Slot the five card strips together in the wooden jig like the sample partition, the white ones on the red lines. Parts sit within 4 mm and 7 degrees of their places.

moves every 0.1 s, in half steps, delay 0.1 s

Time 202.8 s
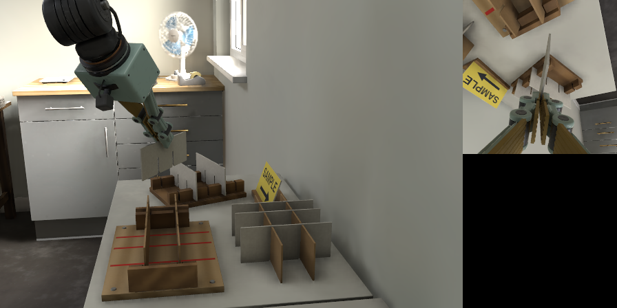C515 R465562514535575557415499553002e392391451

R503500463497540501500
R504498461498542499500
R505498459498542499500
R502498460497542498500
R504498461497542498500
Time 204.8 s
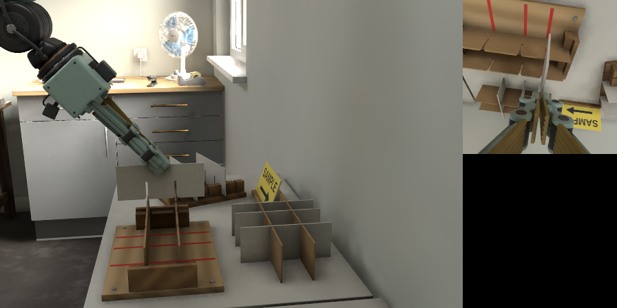C515 R466568487565576509487500599002e385390466

R500520500
R499522502
R500526500
R500532500
R500542500
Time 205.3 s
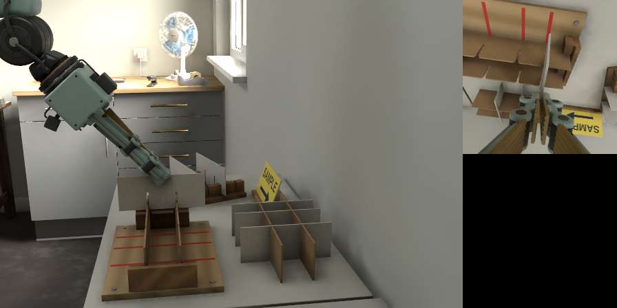C515 R466574487565575509487500599002e390395469

R500548500
R500546500
R500542500
R504538500
R503524499
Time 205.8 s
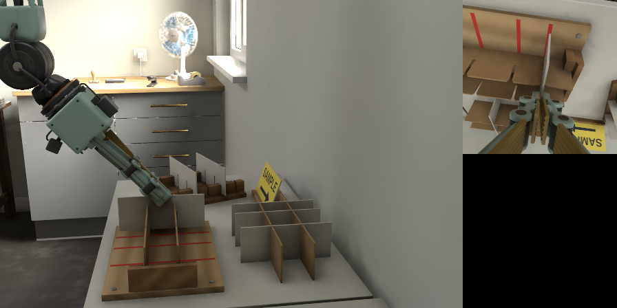C515 R466585487565575509487500599002e399404473

R502514501
R502508501
hold
hold
hold
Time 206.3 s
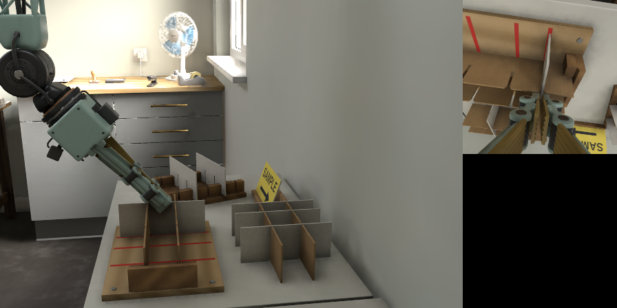C515 R466587487565575509487500599002e400406474

hold
R500500500
hold
hold
hold
R500500500500500500510
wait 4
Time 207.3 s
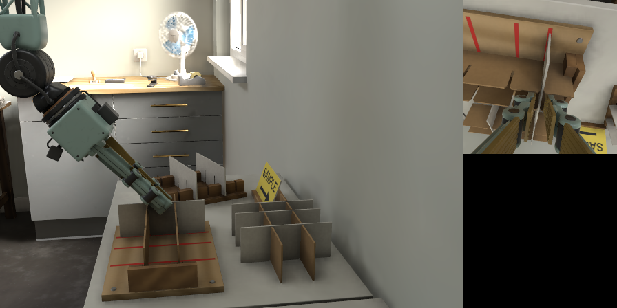C515 R466587487565575509487500599016e400406474

R502492501
R502482501
R502458501
R502434501
R500432507499492502500
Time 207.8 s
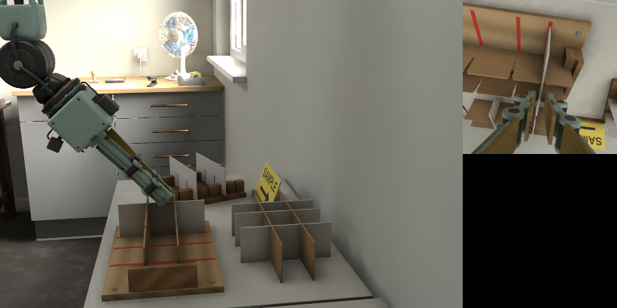C515 R466579487565575509487500599016e393399470

R501452519499482502500
R507478536500470500500
R507492552501458498500
R508500558503450499500
R507500557502448501500
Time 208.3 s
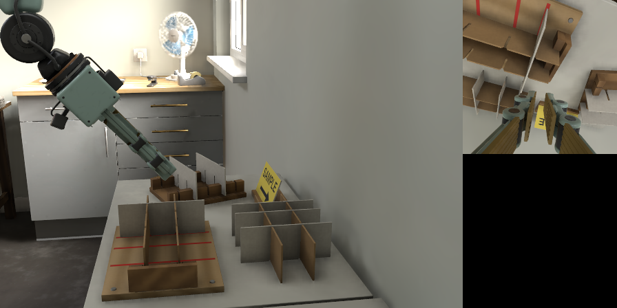C515 R467572497560575526459502591016e391394463

R506500554503450502500
R504500553504452500500
R504502549504454500500
R504500549504456500500
R504502549503456502500
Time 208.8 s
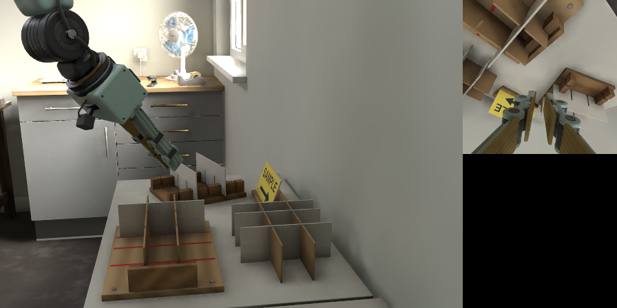C515 R469572511545576548426502567016e396396457

R504502549503456502500
R504502549503456502500
R504500549503456502500
R504502549503456502500
R504502549503456499500
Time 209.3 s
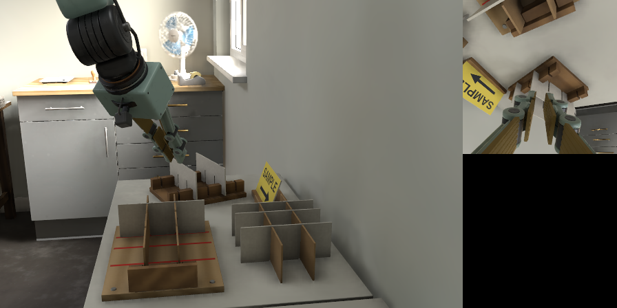C515 R470572524522576561406501534016e403401456

R504502553503454499500
R505502556503450502500
R506502561503446502500
R504500565503442502500
R505502567503442499500
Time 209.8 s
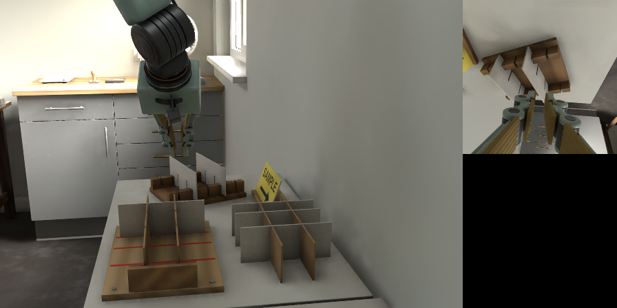C515 R471572539491576565401500487016e413413461

R506506561503446499500
R504512549504458500500
R502520533503470502500
R501518519504484500500
R499512509
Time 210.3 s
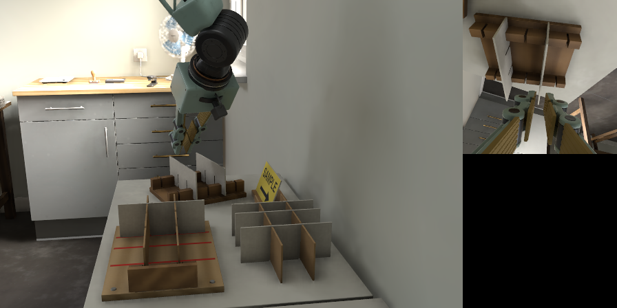C515 R473575550468575558412499453016e422428470

R499504502
hold
hold
hold
R500508500
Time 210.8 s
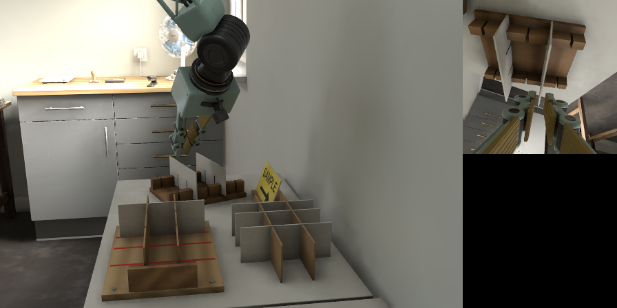C515 R472576551469575559412500453016e422428470

R500518500
R499536502
R499548502
R500542500
R501524498
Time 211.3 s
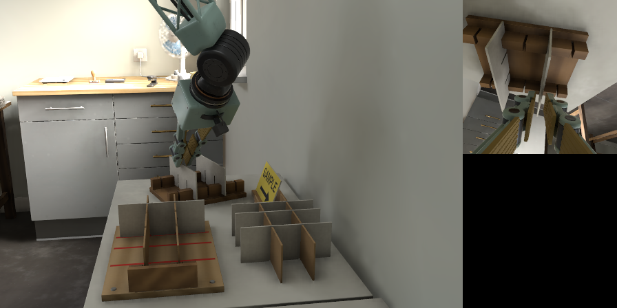C515 R472585551469574559412500453016e425434471

R499510497
hold
hold
R500498500498500499484
hold
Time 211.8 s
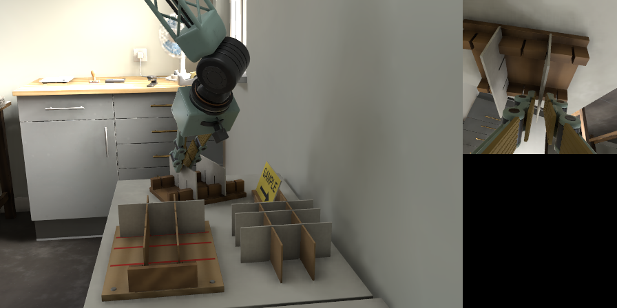C515 R472586550469575559411500454016e425435471

hold
hold
hold
hold
hold
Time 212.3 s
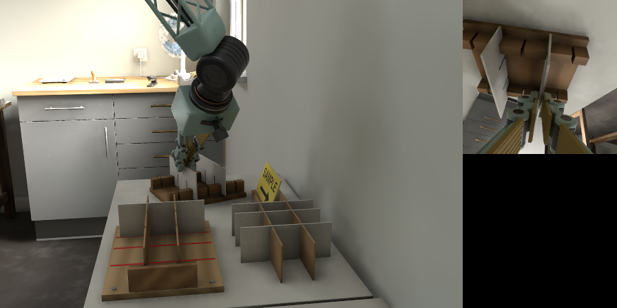C515 R472586550469575559411500453002e425434471

hold
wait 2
R500490500
R500476500
R500446500
R500422500500502500500
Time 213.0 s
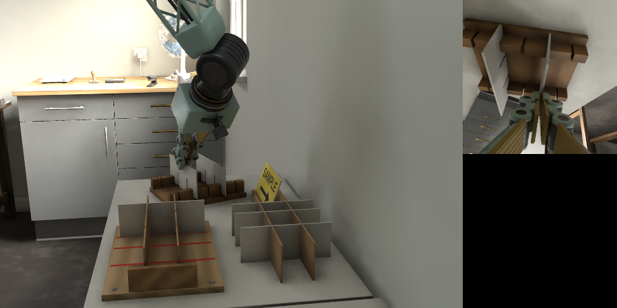C515 R472583550469575559411500454002e423431470

R501408491500506500500
R501414482500512500500
R499440462501526503500
R495468444501542503500
R496490426502552501500
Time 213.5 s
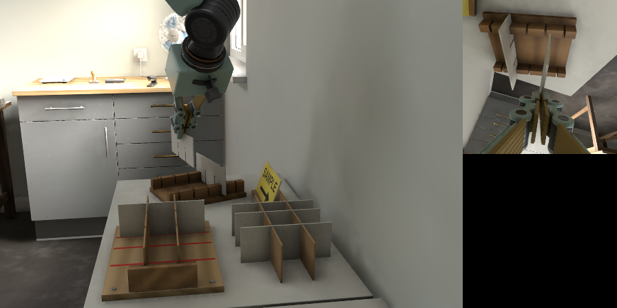C515 R472563545479575562405500468002e412412462

R494496418500558500500
R494500418497558501500
R494500423495554501500
R495500428495550501500
R496500435496546502500
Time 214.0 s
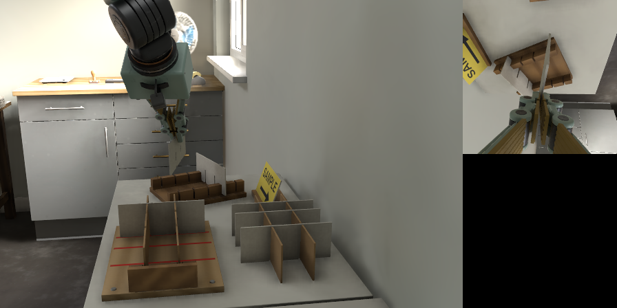C515 R471562524513574566402500519002e400397450

R497500441497544501500
R498502443497544501500
R497500445497542501500
R496500447497542501500
R497500445497542501500
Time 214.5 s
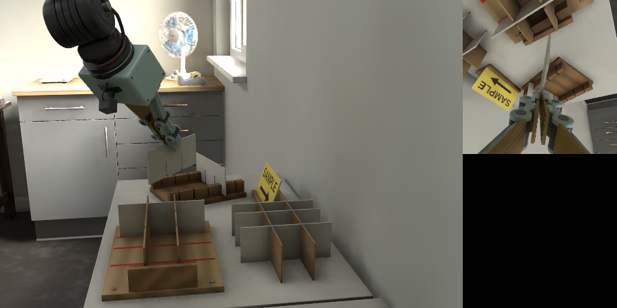C515 R470562507537574556417499556002e393390447

R499500446497542501500
R499498446497542501500
R499500446496544500500
R500498444497544498500
R501498445497546498500
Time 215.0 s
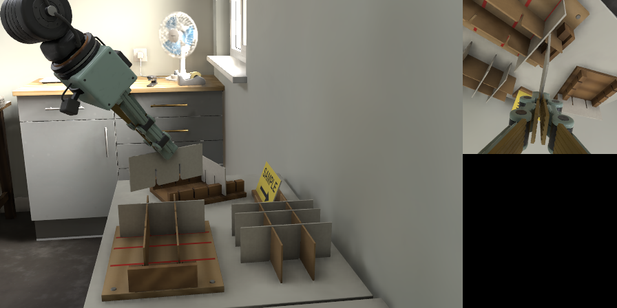C515 R468562492555575537445499583002e387387449

R501500443498546499500
R500504440497548501500
R501512445496542500500
R500522463496532500500
R504522481497522498500
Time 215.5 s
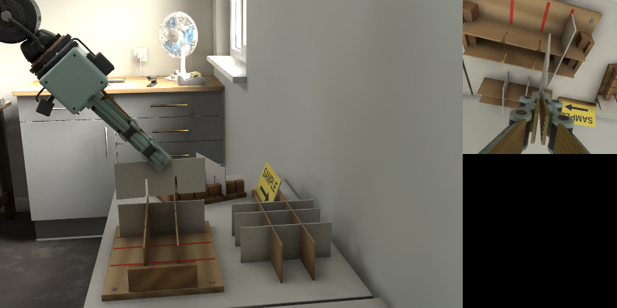C515 R467564476564576514480499598002e385387454

R506514494
hold
hold
R502500504
hold
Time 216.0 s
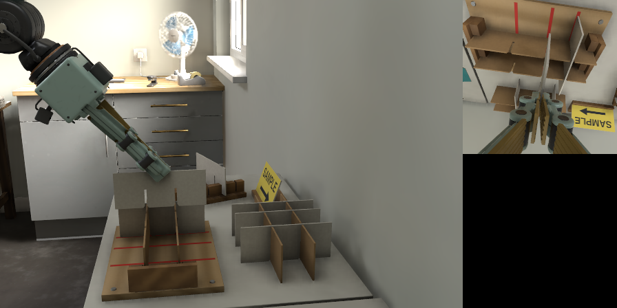C515 R467567474565575509487500599002e387389456

hold
R500504500
R500510500
R499516502
R499518502
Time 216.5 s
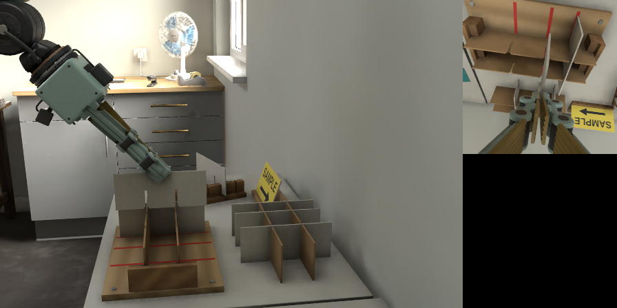C515 R467568474566575509487500599002e388390457

R500522500
R500524500
R500532500
R500540500
R502546501
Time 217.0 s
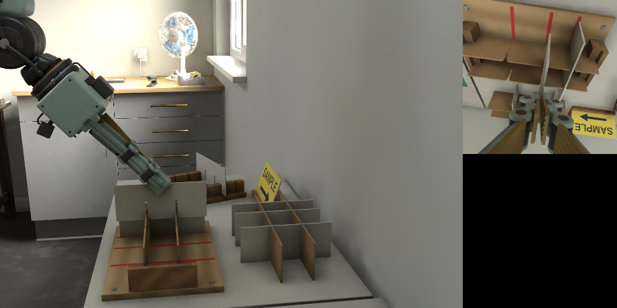C515 R467575474566575509487500599002e395396460

R500548500
R500542500
R500536500
R500526500
R502518501
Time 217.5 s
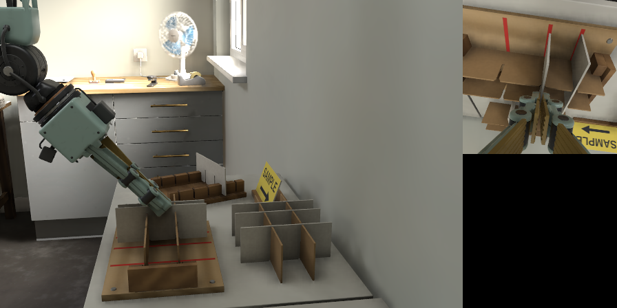C515 R467585474566575509487500599002e404405464

R502510501
hold
hold
R500500500
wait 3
R500500500500500500510
hold
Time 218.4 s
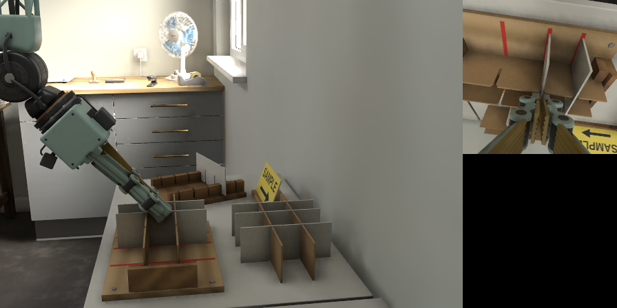C515 R467587475566575509487500599002e405406464

hold
hold
hold
R500490500
R500478500
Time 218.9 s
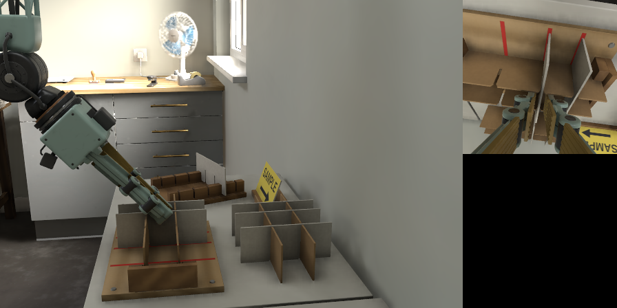C515 R467586475566575509487500599016e404405464

R500452500
R502432504500498500500
R504436514500490500500
R508458530500480500500
R517482554500466500500
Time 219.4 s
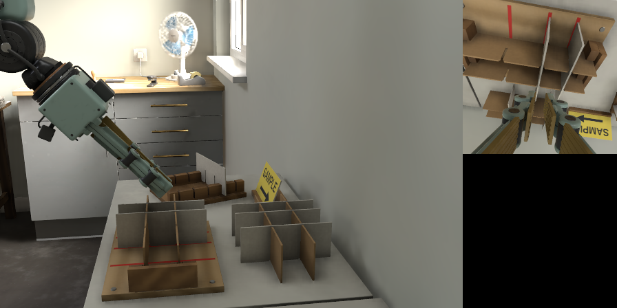C515 R468573478565575513480500598016e393394458

R520492574500454500500
R521500579502448501500
R519502575503450499500
R519500571504452500500
R516500572504452500500
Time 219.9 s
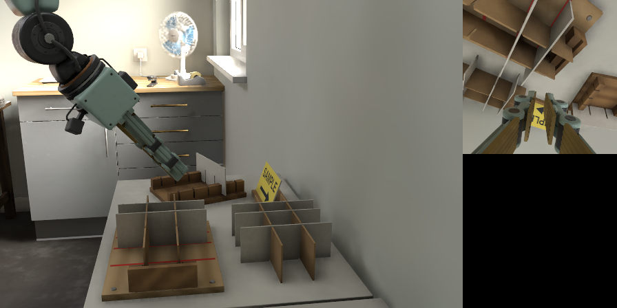C515 R474572497555575537442502581016e396395455

R515502566504454500500
R516502565504454500500
R517500563504456500500
R515500562504456500500
R514502564503456502500
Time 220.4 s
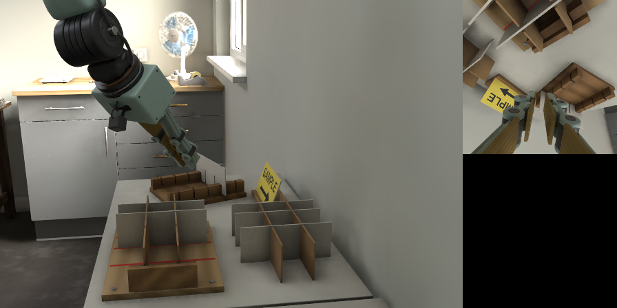C515 R478572514536575556415501553016e403400453

R516504565503456502500
R515502566504456500500
R516502569504456500500
R516500572504452500500
R518502577504450500500
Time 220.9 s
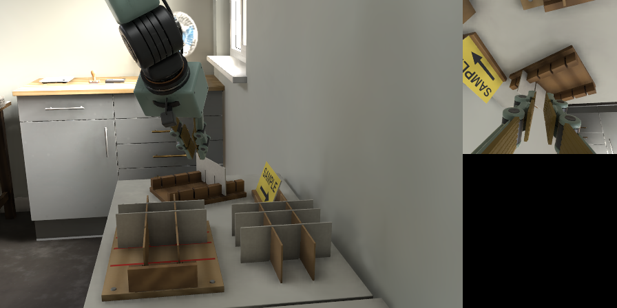C515 R482572532510575566401501515016e412410456

R521502584504444500500
R522502591504442500500
R523504589503444502500
R519508580504448500500
R514516561504462500500
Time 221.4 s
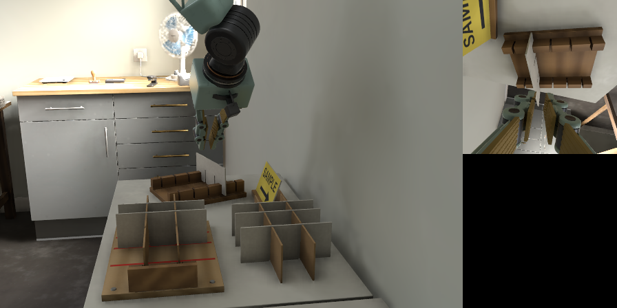C515 R488572554475575561407499464016e425433469

R508520539505476499500
R502516520505490499500
R499512509
hold
R500502500503502499500
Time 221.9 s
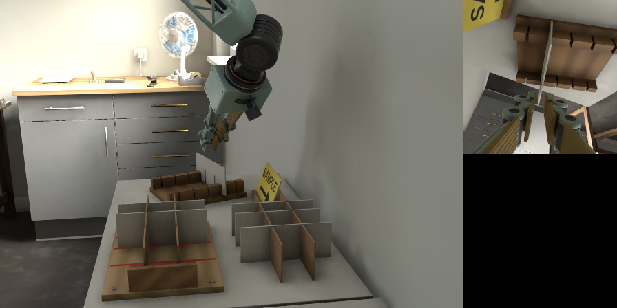C515 R489576560468574559412500453016e429442474

hold
hold
R500506500
R500518500
R500536500
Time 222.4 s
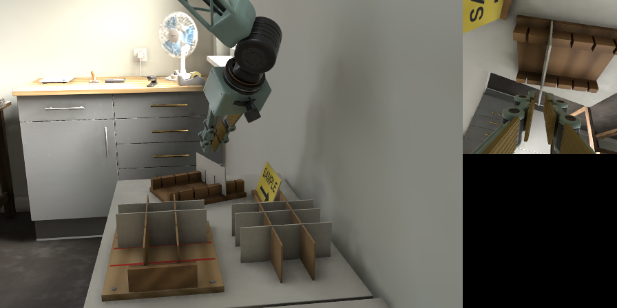C515 R489578560469574560411500454016e430443474

R498548499
R498542499
R500526500
hold
hold
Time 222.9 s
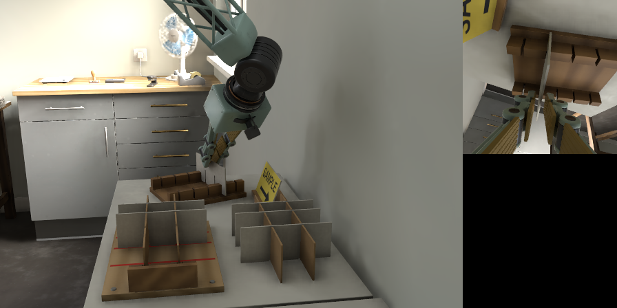C515 R489586559468573560411500454016e432448474

R500500500
R500500500500500500484
hold
hold
hold
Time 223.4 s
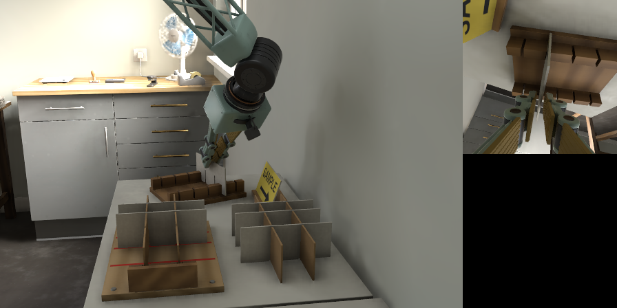C515 R489586559468573560411500454002e432448474

hold
hold
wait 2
R500490500
R500476500
R500446500
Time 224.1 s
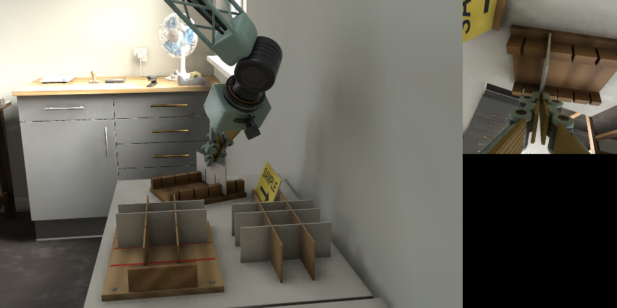C515 R489584559468573560411500454002e431447474

R501422498
R497408489498506499500
R493414475500512500500
R489440447502526501500
R487468423501540503500
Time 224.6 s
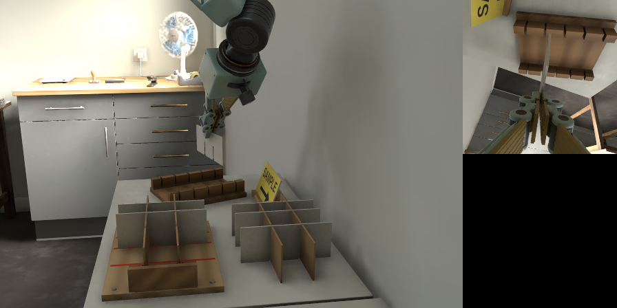C515 R488564554476574563407501464002e422428467

R482488402501552503500
R480496394497556501500
R479500391496556500500
R477500395495554501500
R480500403495552504500
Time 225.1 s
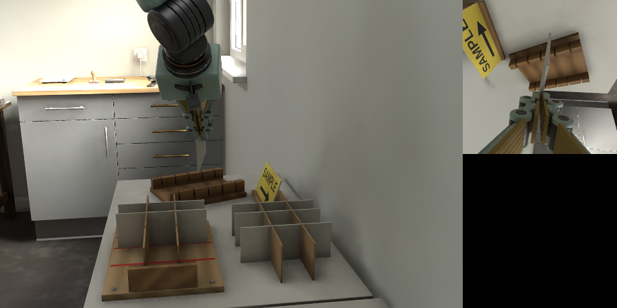C515 R483562526511572569401501515002e408405450

R482500411495548504500
R483502417496544502500
R484500419496542502500
R486500420496544502500
R487500423496544502500
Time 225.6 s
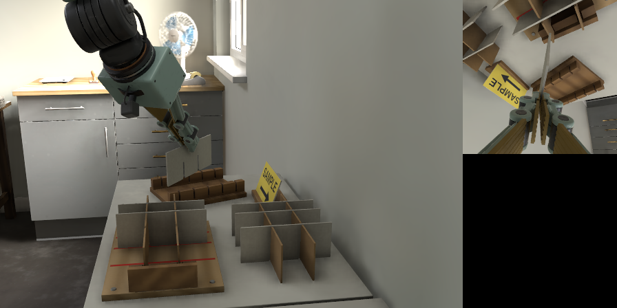C515 R478562501539573556419499558002e398394443

R487500426497542501500
R488500424497542501500
R488500424497544501500
R488500421496546500500
R488500417496548500500
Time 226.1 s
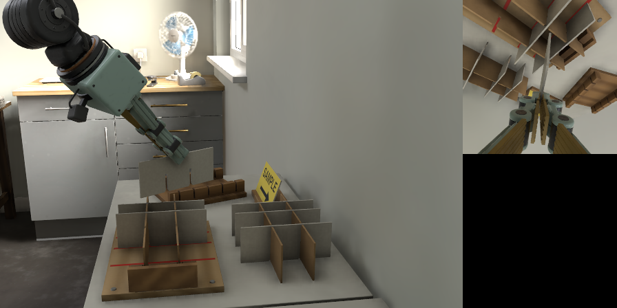C515 R474562481556573539444499583002e391388440

R489500415497550498500
R489500411497552498500
R490508418496548500500
R493518436496538500500
R500522463496526500500
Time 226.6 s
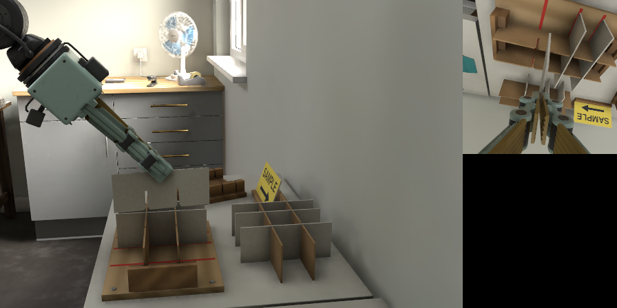C515 R469564459566574514481499598002e389387441

R505516487
R507508500
hold
R506500506501500498500
hold
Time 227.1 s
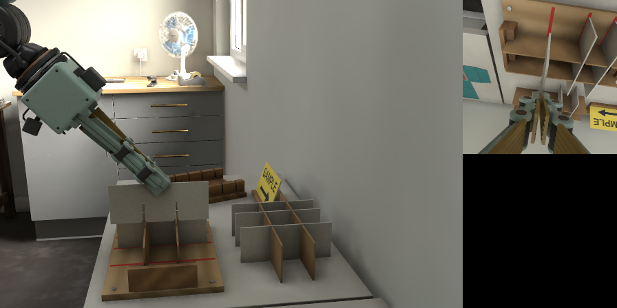C515 R469567457567574509487500599002e391389444

hold
R502506501500500500500
R501514503
R501518503
R500518500
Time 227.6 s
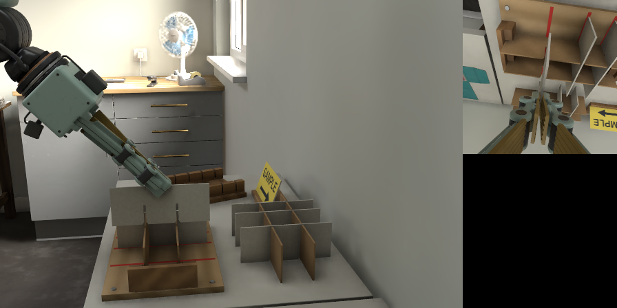C515 R470569457567574509487500599002e394391445

R500520500
R500526500
R500534500
R500542500
R502548501
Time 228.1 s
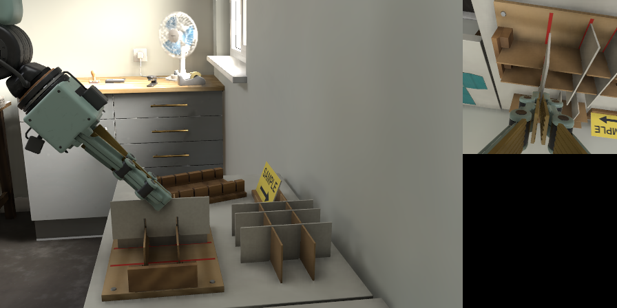C515 R470577457567574509487500599002e401397447

R502548501
R500542500
R500534500
R502526501
R502516501
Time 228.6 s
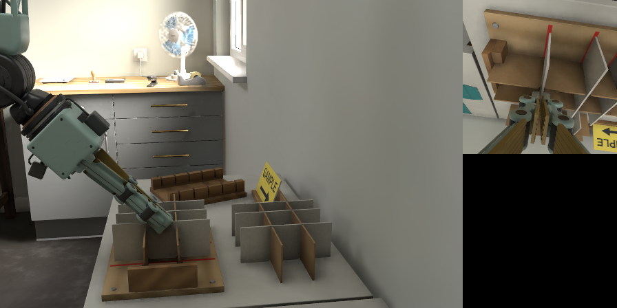C515 R470586457567573509487500599002e410406449

hold
hold
hold
R500504500500500500510
hold
hold
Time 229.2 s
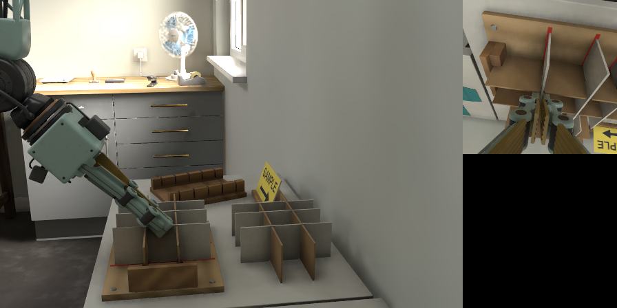C515 R470587457567573509487500599015e411407450

hold
R500496500
R500490500
R500478500
R498454499
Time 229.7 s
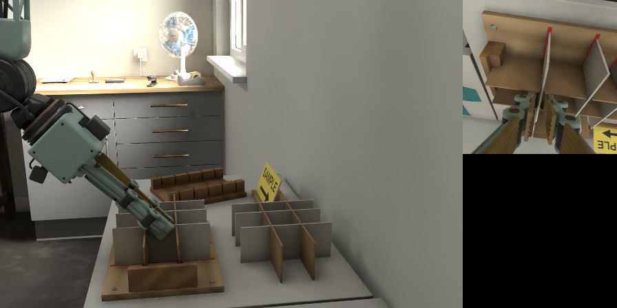C515 R470586457567573509487500599016e409405449

R494428499500500500524
R483416497
R476420498
R479444497
R487466499
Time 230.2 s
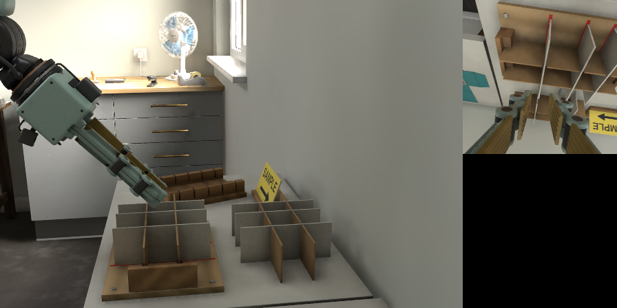C515 R466567457567573509487500599040e390388444

R496488500
hold
hold
hold
hold
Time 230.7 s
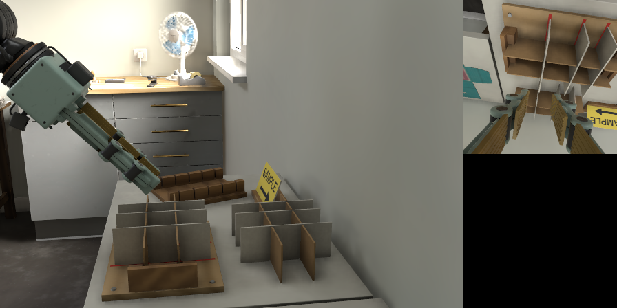C515 R465565457567573509487500599040e388386444

hold
hold
hold
hold
hold
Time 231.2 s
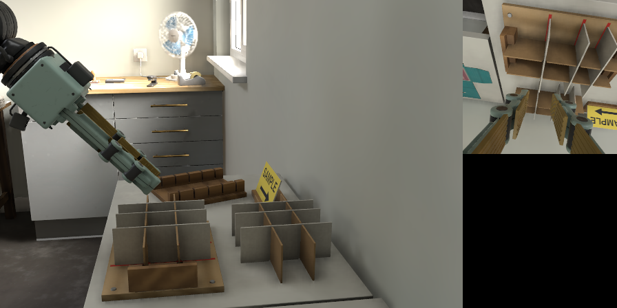C515 R465565457567573509487500599040e388386444

hold
hold
hold
hold
hold
